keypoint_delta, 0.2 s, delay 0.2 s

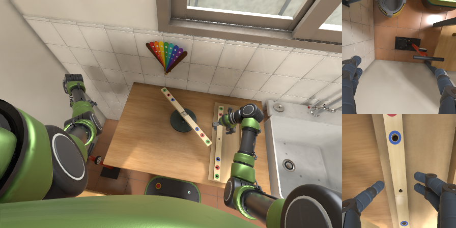R 294 838 339, 0 100 0, 98 0 -20, 53, tips 0 -35 145, 12 35 147, -12 34 147. L -505 845 447, 0 100 0, -19 0 -98, 126, tips 0 75 145, 12 -74 147, -12 -74 147. Camera 908, 0 88 47, 100 0 0

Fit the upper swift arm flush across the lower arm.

R500533501511500500491500504t500505500i500495500m500495500 L500500501
